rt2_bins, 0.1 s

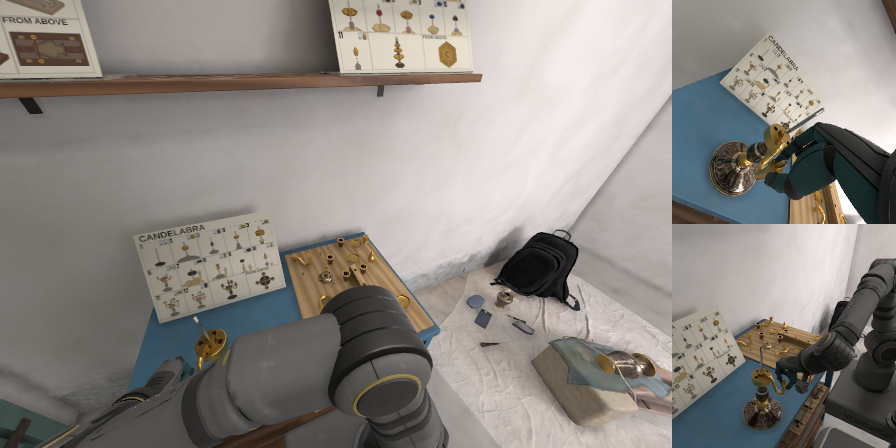R 264 331 221, 11 -7 -99, 96 -25 12, 6, tips 15 25 104, 15 52 105, 5 37 53. Base. Camera 21 128 708, 76 -29 -59, -36 -93 0

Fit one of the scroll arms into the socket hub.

0 128 129 126 128 128 128 255 128 128 128 128 128 128 128 128 128 128 128 128
